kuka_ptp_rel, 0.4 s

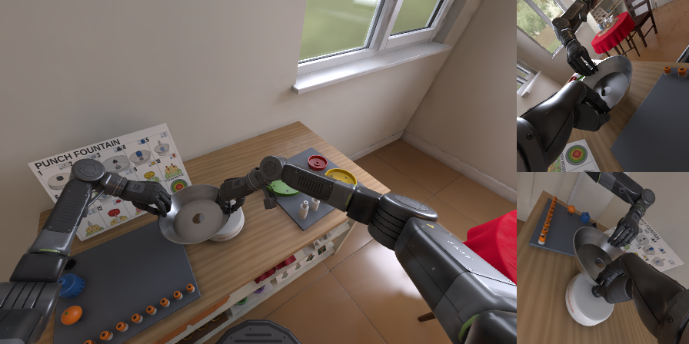R joints 60 14 -76 72 97 -50 -53, 454 97 887, -1 21 -98, -6 98 21, 0, tips 17 39 124, 22 53 126, 3 55 125, -12 55 121, -27 55 109. L joints 27 38 -9 74 88 -96 -83, 441 310 887, 1 -21 -98, -5 98 -21, 0, tips 15 -39 124, 21 -53 125, 5 -54 125, -12 -54 122, -27 -51 109. Torso joints 365. Base. Head 0 46. Camera 75 3 1459, 69 0 -72, 0 -100 0

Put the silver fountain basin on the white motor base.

R: PTP_REL {A1 0.40, A2 3.54, A3 2.85, A4 -4.53, A5 4.94, A6 -3.82, A7 -7.95}
R: GRIP(0.1)
L: PTP_REL {A1 7.48, A2 -6.65, A3 -5.18, A4 -6.11, A5 -3.83, A6 1.65, A7 0.65}
L: GRIP(0.4)
